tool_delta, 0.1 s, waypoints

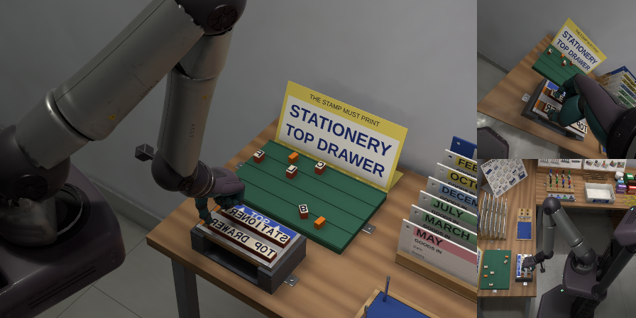R -69 1000 961, 0 100 0, 61 0 79, 19, tips 15 23 124, 15 70 125, 6 43 74, -10 40 66, -22 39 59. Base. Camera 1087, -2 67 74, 100 3 0

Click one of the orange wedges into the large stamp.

R502527497501500499501t501500500i500500500m500501501r500500500l500500500 B500501500
